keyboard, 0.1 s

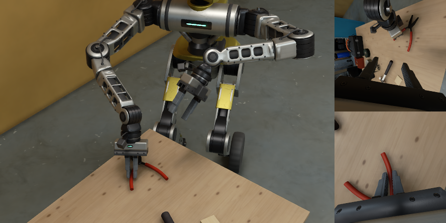R -144 1156 1155, -2 91 -42, -100 1 7, 12. L 21 938 1214, -53 70 -48, 60 71 37, 60. Camera 1174, -1 61 79, 100 2 0

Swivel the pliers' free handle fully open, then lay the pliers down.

R> x12
